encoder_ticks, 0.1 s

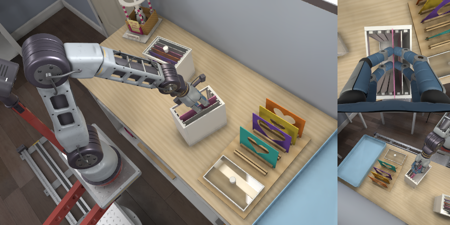R joints 22 7 132 9 19 74, 732 -163 183, 37 -10 -92, -24 -97 0, 0, tips 18 -7 146, 18 6 146, -18 7 146, -18 -8 146. Torso joints 374. Base. Camera 331 -719 1195, 24 51 -83, 72 -67 -21
2298,2128,3545,2150,2265,2893,0,18,-7,146,18,6,146,-18,7,146,-18,-8,146,374,0,0,2048

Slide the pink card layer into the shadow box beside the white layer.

2298,2129,3547,2152,2263,2891,0,18,-8,146,18,7,146,-18,6,146,-18,-7,146,374,0,0,2048
